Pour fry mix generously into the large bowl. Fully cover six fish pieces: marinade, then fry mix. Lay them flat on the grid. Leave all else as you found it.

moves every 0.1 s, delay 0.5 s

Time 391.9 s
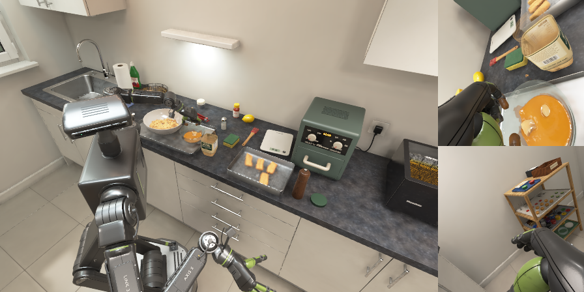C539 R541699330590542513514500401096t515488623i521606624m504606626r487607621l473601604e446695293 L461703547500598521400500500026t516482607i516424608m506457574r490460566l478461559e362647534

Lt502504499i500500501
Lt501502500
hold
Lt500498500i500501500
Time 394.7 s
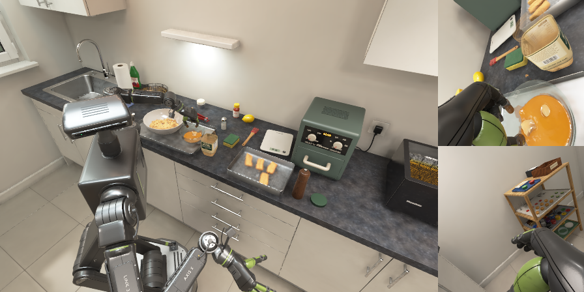C539 R541699330590542513514500401096t515488623i521606624m504606626r487607621l473601604e446695293 L461703547500598521400500500023t515480624i515427626m506457574r490460566l478461559e362647534

L501509500503496494500
L501509499503496493500
L501510499503497493500
L501512499502498495500
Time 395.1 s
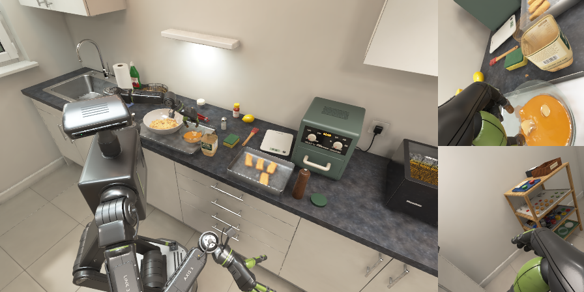C539 R541699330590542513514500401096t515488623i521606624m504606626r487607621l473601604e446695293 L461703547500598521400500500023t515480624i515427626m506457574r490460566l478461559e362647534

L500515499501498497500
L500517499
L501516500e504506503
L501515500e504506503
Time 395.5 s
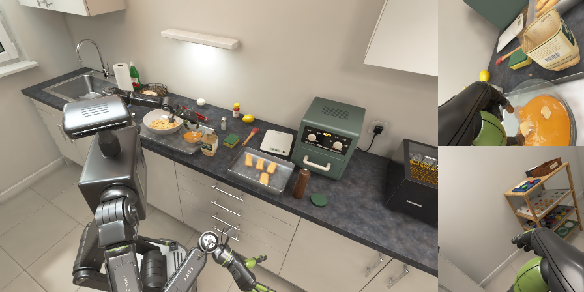C539 R540699329590542513514500401096t515488623i521606624m504606626r487607621l473601604e446695293 L462707547509596525401510495023t515480624i515427626m506457574r490460566l478461559e360647533

L500514500e502507502
L499513500e504504502
L500508500e504501502
Le502500501
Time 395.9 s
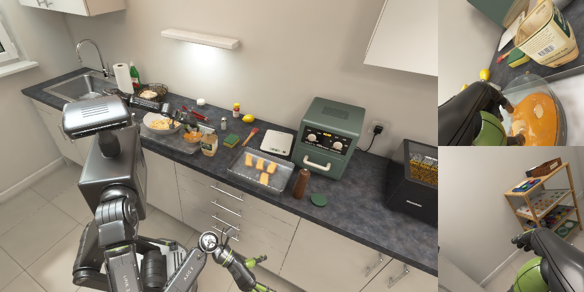C539 R540699329590542513514500401096t515488623i521606624m504606626r487607621l473601604e446695293 L462714547512596527401514493023t515480624i515427626m506457574r490460566l478461559e360648533

L500500499
hold
hold
hold
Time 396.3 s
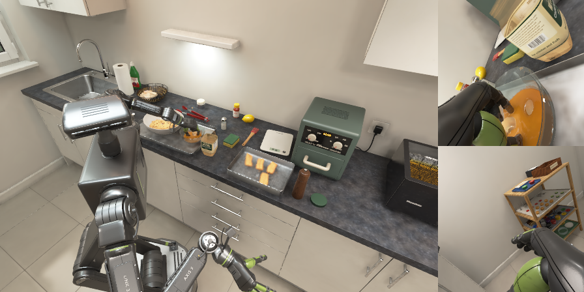C539 R540699330590542513514500401096t515488623i521606624m504606626r487607621l473601604e446695293 L462720547512596527401514493023t515480624i515427626m506457574r490460566l478461559e362651534

L500499500
hold
L500499501
hold
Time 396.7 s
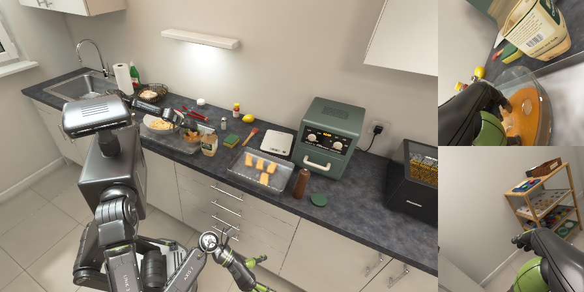C539 R541699329590542513514500401096t515488623i521606624m504606626r487607621l473601604e446695293 L462721547512596527401514493023t515480624i515427626m506457574r490460566l478461559e362651535

hold
L500499499
hold
hold
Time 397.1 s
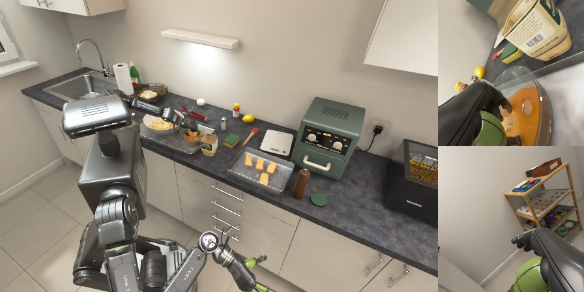C539 R541699330590542513514500401096t515488623i521606624m504606626r487607621l473601604e446695293 L462721547512596527401514493023t515480624i515427626m506457574r490460566l478461559e362651535

hold
hold
L501501500t500491500i500510500
L501502499t500488500i500512500
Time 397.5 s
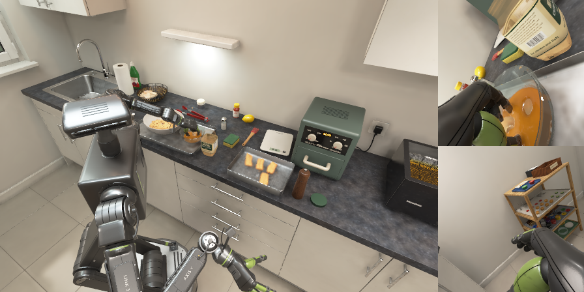C539 R540699330590542513514500401096t515488623i521606624m504606626r487607621l473601604e446695293 L462721547512596527401514493023t515480624i515427626m506457574r490460566l478461559e362651535

L501502499500500501500t500488500i500509500
L502503499500500502500t501497499i500504499
L502503500500500503500t502496499i501507498m500500498r500500498l501500498
L502503500499500504500t502495499m500500497r500500497
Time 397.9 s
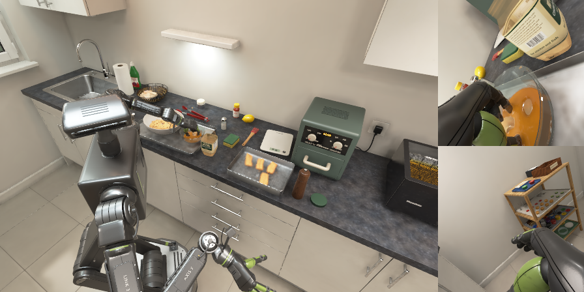C539 R540699329590542513514500401096t515488623i521606624m504606626r487607621l473601604e446695293 L462721547512596527401514493023t515480624i515427626m506457574r490460566l478461559e362651535

L501503500499500504500m500500497l501500497
L501503500500500503500m500500497r500500497
Lm500500497r500499498l500499498
hold
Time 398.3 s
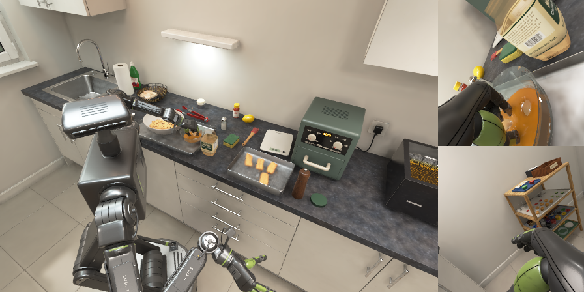C539 R540699329590542513514500401096t515488623i521606624m504606626r487607621l473601604e446695293 L463722546510596527401512493010t513471624i515436626m506457574r490460566l478461559e363651535

Lr500499499
hold
hold
hold
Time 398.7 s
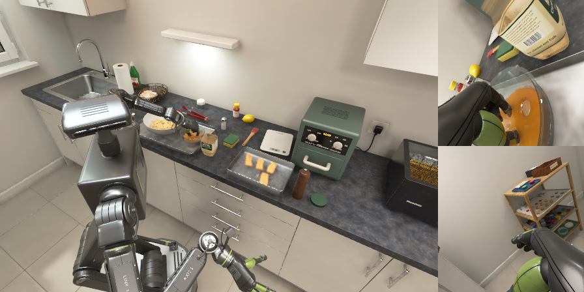C539 R540699329590542513514500401096t515488623i521606624m504606626r487607621l473601604e446695293 L463722546505596527401507493008t513471624i516439625m507456570r490460562l479461556e365651536

hold
hold
L500498500500500501500
L500493499501500502500
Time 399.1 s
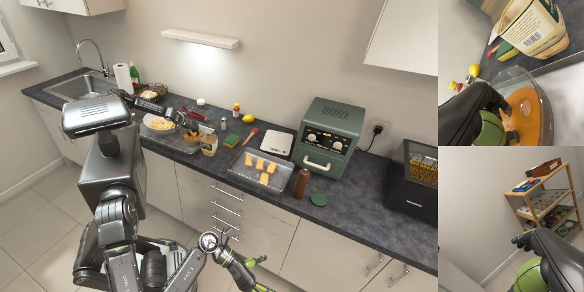C539 R540699329590542513514500401096t515488623i521606624m504606626r487607621l473601604e446695293 L463722546505596527401507493008t513470624i516439625m507456569r490459561l479460555e366651537

L501489498502500503500
L500487496503500503500i500504499
L499485494503500502500
L499482494502500501500
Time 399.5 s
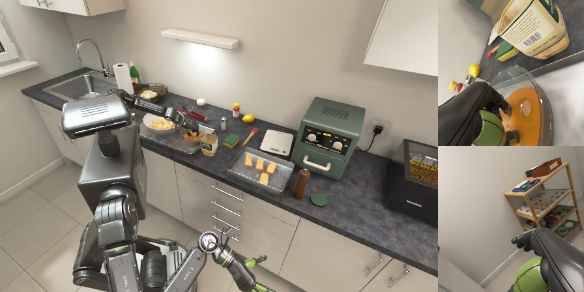C539 R540699329590542513514500401096t515488623i521606624m504606626r487607621l473601604e446695293 L463722546505596527400507493008t514470624i516439625m507456569r490459561l479460555e366651537

L499482493502500502500
L499483493502500502500
L499483494502500502500
L499484495
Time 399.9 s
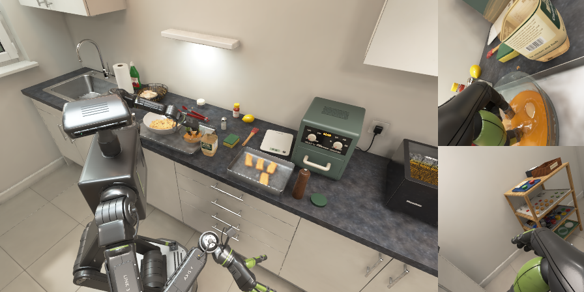C539 R541699330590543513514500401096t515488623i521606624m504606626r487607621l473601604e446695293 L463717546501595530400503493006t515469624i516440625m507456569r490459561l479460555e366650537

L500490496501500501500e500503500
Le500505501
hold
hold
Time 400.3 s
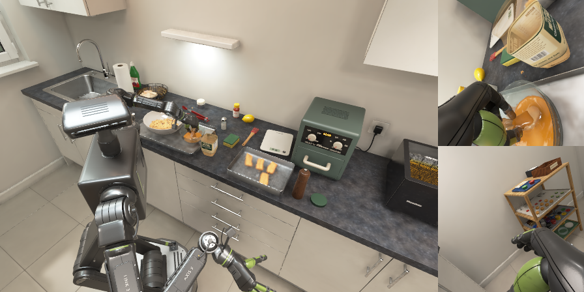C539 R541699329590542513514500401096t515488623i521606624m504606626r487607621l473601604e446695293 L463710543499594533400501493006t515469624i516440625m507456569r490459561l479460555e365650536

hold
hold
hold
hold
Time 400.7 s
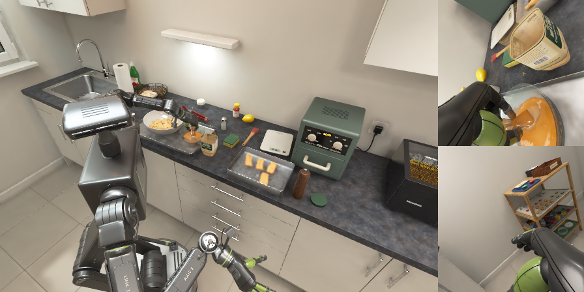C539 R540698329590542513514500401096t515488623i521606624m504606626r487607621l473601604e446695293 L462706542497594534400500493006t515469624i516440625m507456569r490459561l479460555e365651536

hold
hold
hold
hold
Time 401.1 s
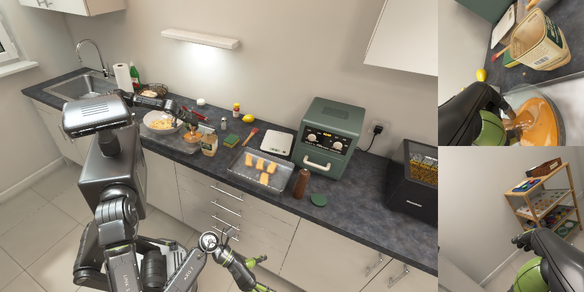C539 R541699330590542513514500401096t515488623i521606624m504606626r487607621l473601604e446695293 L462707542497594534400500493006t515469624i516440625m507456569r490459561l479460555e365651536

hold
hold
hold
hold
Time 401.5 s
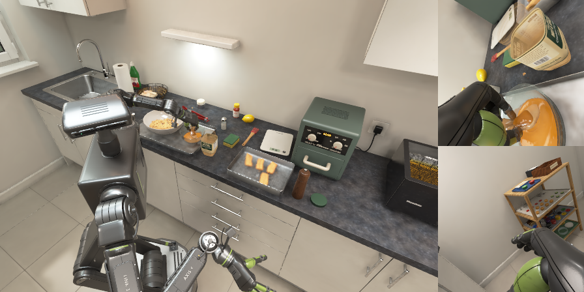C539 R541699330590542513514500401096t515488623i521606624m504606626r487607621l473601604e446695293 L462707542497594534400500493006t515469624i516440625m507456569r490459561l479460555e365651536

hold
hold
hold
hold
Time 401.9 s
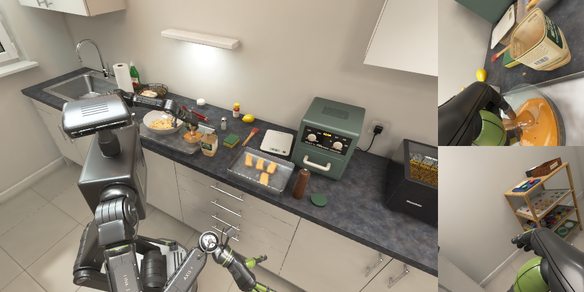C539 R541699329590542513514500401096t515488623i521606624m504606626r487607621l473601604e446695293 L462707542497594534400500493006t515469624i516440625m507456569r490459561l479460555e365651536

hold
hold
hold
hold
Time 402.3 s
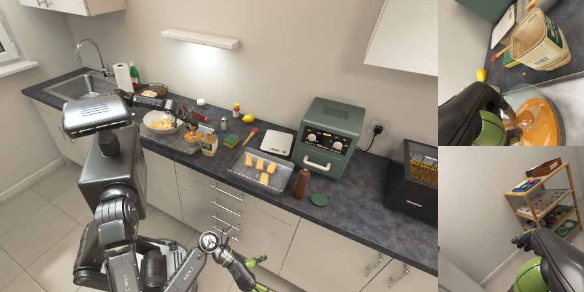C539 R541699329590542513514500401096t515488623i521606624m504606626r487607621l473601604e446695293 L462707542497594534400500493006t515469624i516440625m507456569r490459561l479460555e365651536

hold
hold
hold
hold
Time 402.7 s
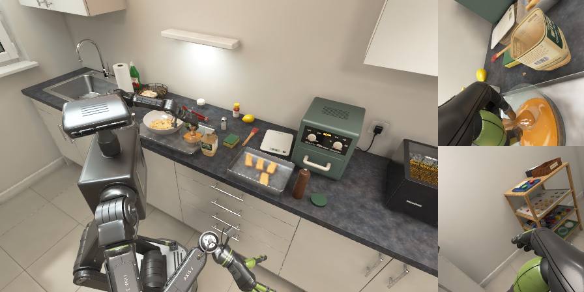C539 R541699329590542513514500401096t515488623i521606624m504606626r487607621l473601604e446695293 L462707542497594534400500493006t515469624i516440625m507456569r490459561l479460555e365651536

hold
hold
hold
hold
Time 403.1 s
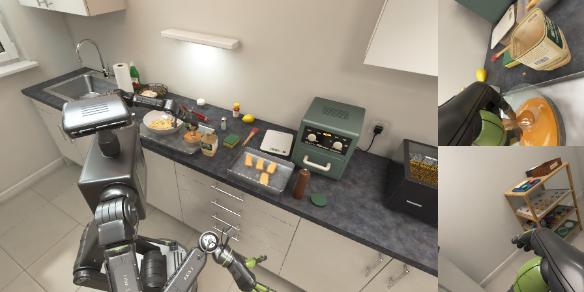C539 R541699329590542513514500401096t515488623i521606624m504606626r487607621l473601604e446695293 L462707542497594534400500493006t515469624i516440625m507456569r490459561l479460555e365651536

hold
hold
hold
hold
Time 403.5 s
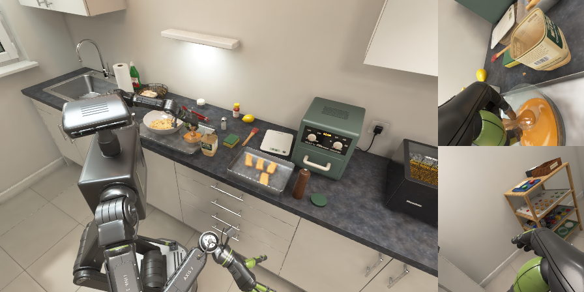C539 R541699329590542513514500401096t515488623i521606624m504606626r487607621l473601604e446695293 L462707542497594534400500493006t515469624i516440625m507456569r490459561l479460555e365651536

hold
hold
hold
hold
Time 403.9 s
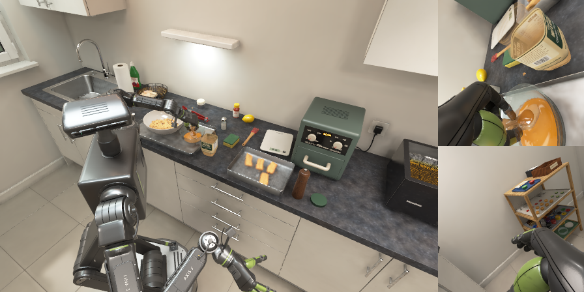C539 R541699329590542513514500401096t515488623i521606624m504606626r487607621l473601604e446695293 L462707542497594534400500493006t515469624i516440625m507456569r490459561l479460555e365651536

hold
hold
hold
L499499499509502500500
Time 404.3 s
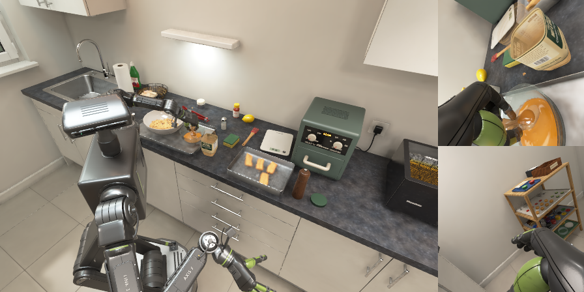C539 R541699329590542513514500401096t515488623i521606624m504606626r487607621l473601604e446695293 L462707542497594534400500493006t515469624i516440625m507456569r490459561l479460555e365651536

L499498498518504501500
L499498496520504501500
L500498497519504501500
L500498499512503500500
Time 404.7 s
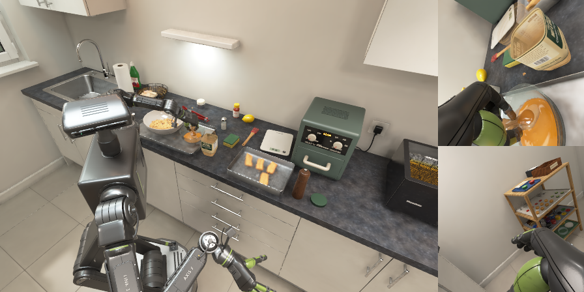C539 R541699329590542513514500401096t515488623i521606624m504606626r487607621l473601604e446695293 L462707542497594534400500493006t515469624i516440625m507456569r490459561l479460555e365651536

L500499500504501500500
hold
hold
hold
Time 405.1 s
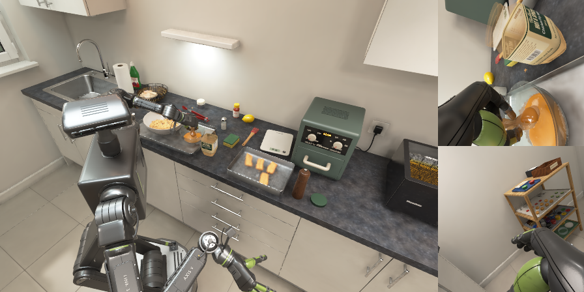C539 R541699329590542513514500401096t515488623i521606624m504606626r487607621l473601604e446695293 L462706542499585553400500498006t515469624i516440625m507456569r490459561l479460555e367651537

hold
hold
hold
hold
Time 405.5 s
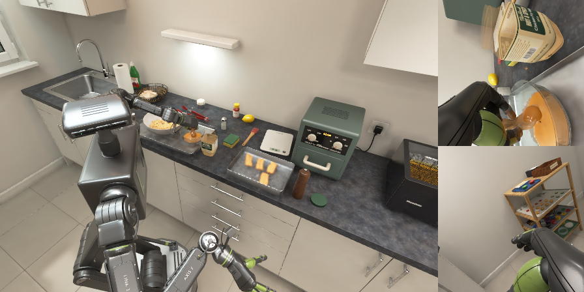C539 R541699329590542513514500401096t515488623i521606624m504606626r487607621l473601604e446695293 L462705542500579562400500500006t515469624i516440625m507456569r490459561l479460555e368651538

hold
hold
hold
hold
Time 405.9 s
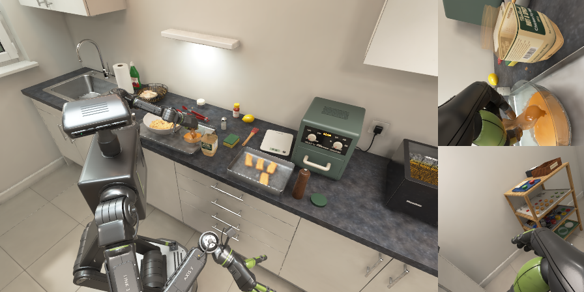C539 R541699329590542513514500401096t515488623i521606624m504606626r487607621l473601604e446695293 L462705542500579562400500500006t515469624i516440625m507456569r490459561l479460555e368651538

hold
hold
hold
hold
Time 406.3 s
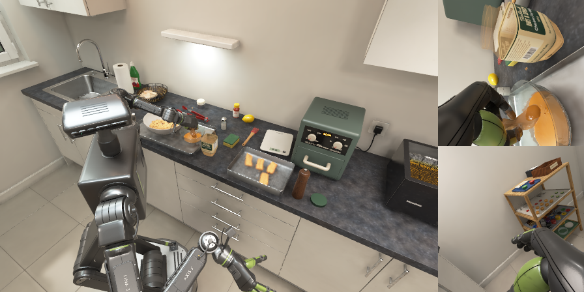C539 R541699329590542513514500401096t515488623i521606624m504606626r487607621l473601604e446695293 L462705542500579562400500500006t515469624i516440625m507456569r490459561l479460555e368651538

hold
hold
hold
hold
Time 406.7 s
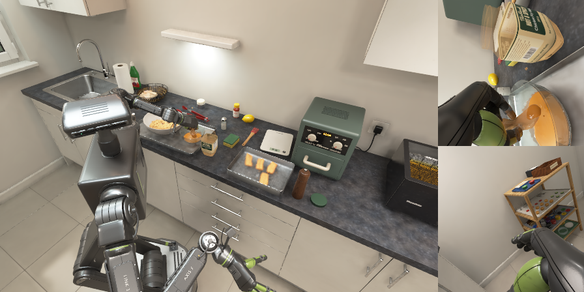C539 R541699329590542513514500401096t515488623i521606624m504606626r487607621l473601604e446695293 L462705542500579562400500500006t515469624i516440625m507456569r490459561l479460555e368651538

hold
hold
hold
hold
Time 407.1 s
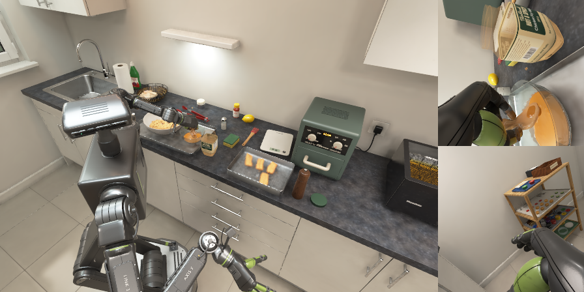C539 R541699329590542513514500401096t515488623i521606624m504606626r487607621l473601604e446695293 L462705542500579562400500500006t515469624i516440625m507456569r490459561l479460555e368651538

hold
hold
hold
hold
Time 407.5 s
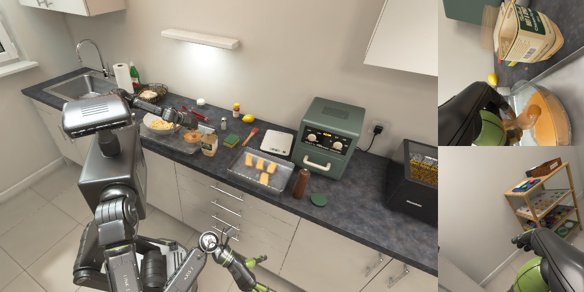C539 R541699329590542513514500401096t515488623i521606624m504606626r487607621l473601604e446695293 L462705542500579562400500500006t515469624i516440625m507456569r490459561l479460555e368651538

hold
hold
hold
hold
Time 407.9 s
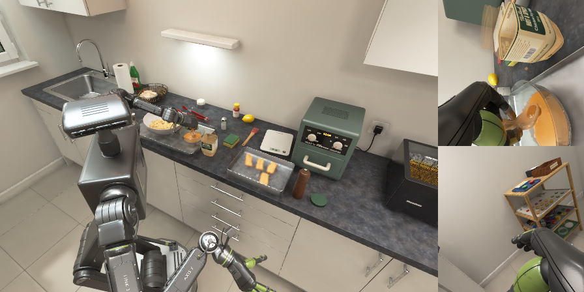C539 R541699329590542513514500401096t515488623i521606624m504606626r487607621l473601604e446695293 L462705542500579562400500500006t515469624i516440625m507456569r490459561l479460555e368651538

hold
hold
hold
hold
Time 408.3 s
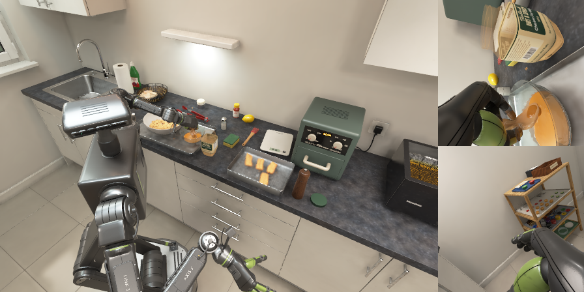C539 R541699329590542513514500401096t515488623i521606624m504606626r487607621l473601604e446695293 L462705542500579562400500500006t515469624i516440625m507456569r490459561l479460555e368651538

hold
hold
hold
hold
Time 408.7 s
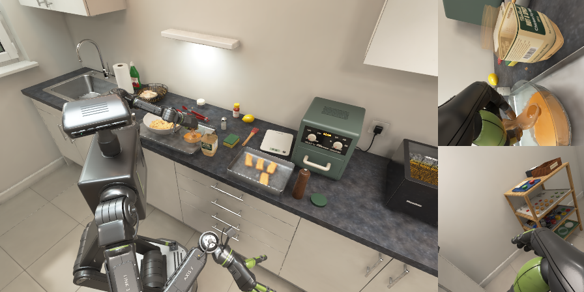C539 R541699329590542513514500401096t515488623i521606624m504606626r487607621l473601604e446695293 L462705542500579562400500500006t515469624i516440625m507456569r490459561l479460555e368651538

hold
hold
hold
hold
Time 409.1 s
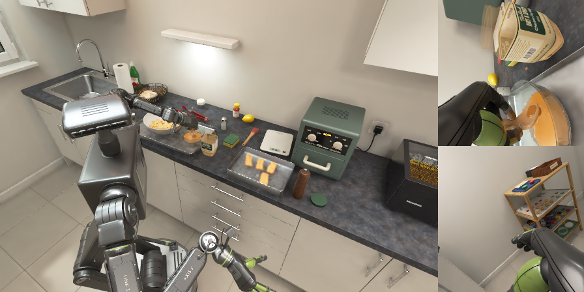C539 R541699329590542513514500401096t515488623i521606624m504606626r487607621l473601604e446695293 L462705542500579562400500500006t515469624i516440625m507456569r490459561l479460555e368651538

hold
hold
hold
hold
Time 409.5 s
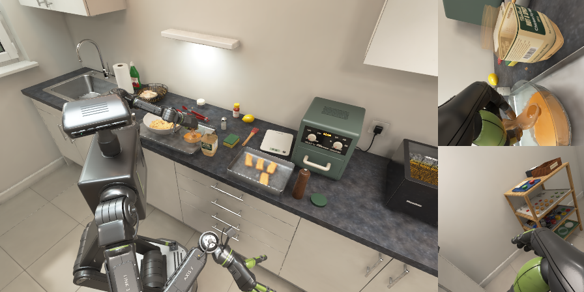C539 R541699329590542513514500401096t515488623i521606624m504606626r487607621l473601604e446695293 L462705542500579562400500500006t515469624i516440625m507456569r490459561l479460555e368651538

hold
hold
hold
hold
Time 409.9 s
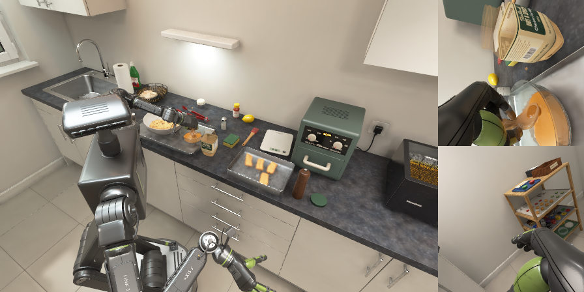C539 R541699329590542513514500401096t515488623i521606624m504606626r487607621l473601604e446695293 L462705542500579562400500500006t515469624i516440625m507456569r490459561l479460555e368651538

hold
hold
hold
hold
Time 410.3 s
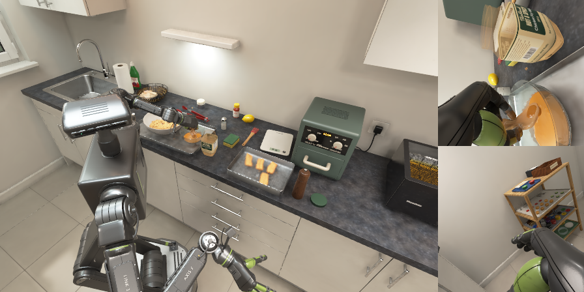C539 R541699329590542513514500401096t515488623i521606624m504606626r487607621l473601604e446695293 L462705542500579562400500500006t515469624i516440625m507456569r490459561l479460555e368651538

hold
hold
hold
hold
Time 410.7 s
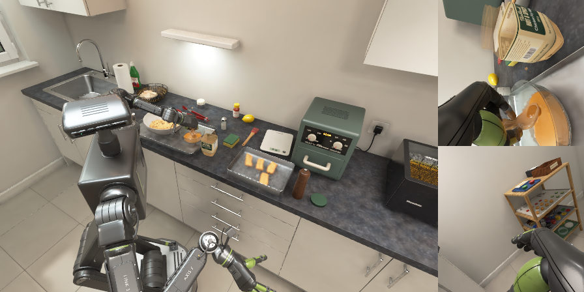C539 R541699329590542513514500401096t515488623i521606624m504606626r487607621l473601604e446695293 L462705542500579562400500500006t515469624i516440625m507456569r490459561l479460555e368651538

hold
hold
hold
hold
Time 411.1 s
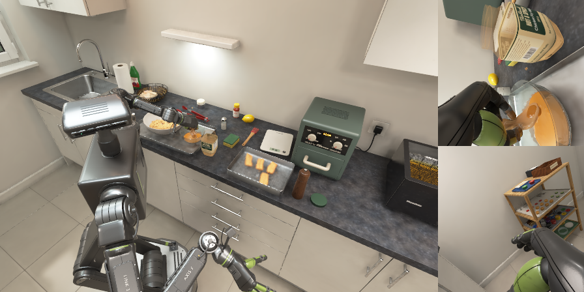C539 R541699329590542513514500401096t515488623i521606624m504606626r487607621l473601604e446695293 L462705542500579562400500500006t515469624i516440625m507456569r490459561l479460555e368651538

hold
hold
hold
hold
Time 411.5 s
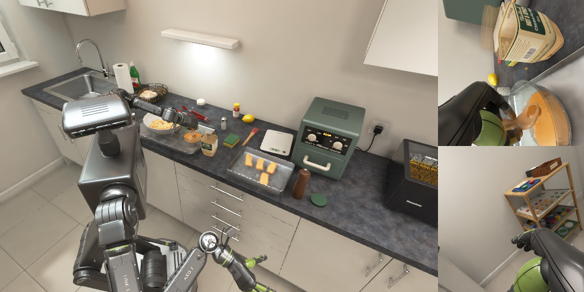C539 R541699329590542513514500401096t515488623i521606624m504606626r487607621l473601604e446695293 L462705542500579562400500500006t515469624i516440625m507456569r490459561l479460555e368651538

hold
hold
hold
hold
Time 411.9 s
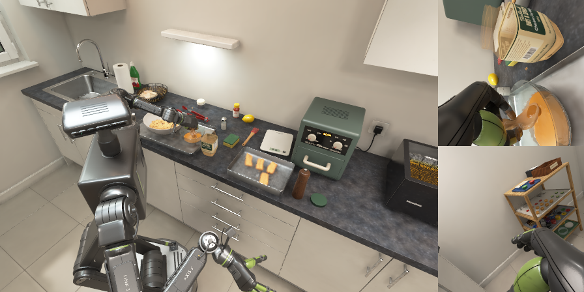C539 R541699329590542513514500401096t515488623i521606624m504606626r487607621l473601604e446695293 L462705542500579562400500500006t515469624i516440625m507456569r490459561l479460555e368651538

hold
L499489501491502501500
L498477503482504501500
L495467505479506500500
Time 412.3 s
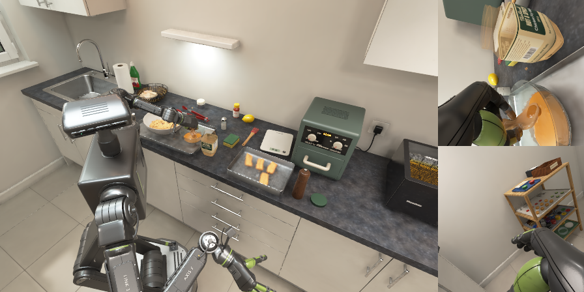C539 R541699329590542513514500401096t515488623i521606624m504606626r487607621l473601604e446695293 L462705542500579562400500500006t515469624i516440625m507456569r490459561l479460555e368651538

L490464508481509500500e482499489
L479470514488513500500
L467479519495516500500
L461488522498517501500
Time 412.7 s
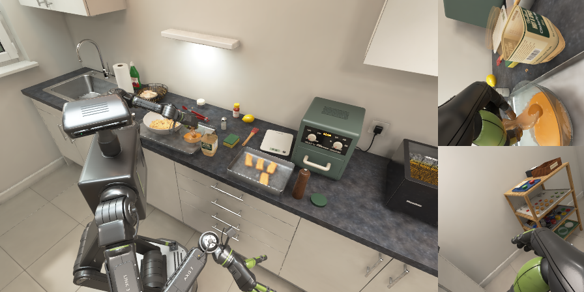C539 R541699329590543513514500401096t515488623i521606624m504606626r487607621l473601604e446695293 L462703542500584554400499502006t515469624i516440625m507456569r490459561l479460555e366650537

L459496524498518501500
L459500525499519501500e485515488
L459501525499519501500
L459501524499519501500
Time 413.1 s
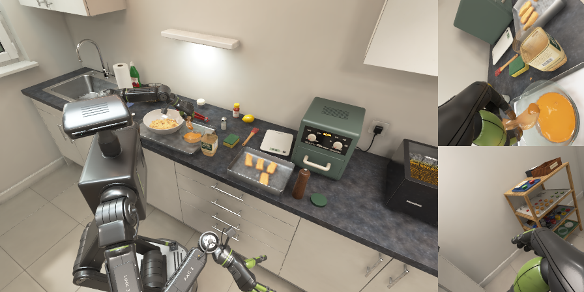C539 R541699330590543513514500401096t515488623i521606624m504606626r487607621l473601604e446695293 L456690547506594533402500518006t515469624i516440625m507456569r490459561l479460555e357649531

L460501525499519501500
L461503524499518502500
L464507522500516502500
L473517517500512501500
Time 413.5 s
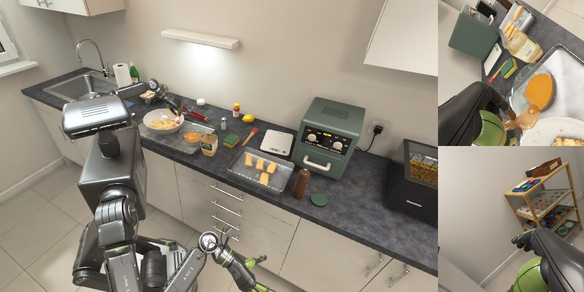C539 R540699329590542513514500401096t515488623i521606624m504606626r487607621l473601604e446695293 L438688558513595528410500543006t515469624i516440625m507456569r490459561l479460555e347653524

L482527512500508501500
L490531507
L496532504
L501530503500500502500
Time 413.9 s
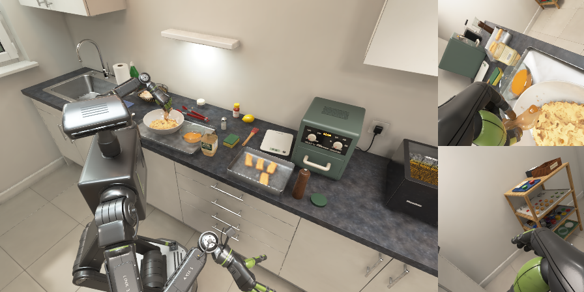C539 R540699330590542513514500401096t515488623i521606624m504606626r487607621l473601604e446695293 L420689568519596521425501566006t515469624i516440625m507456569r490459561l479460555e346657523

L505526505499500503500
L508523507498500503500
L509522507498500503500
L510519508498499502500
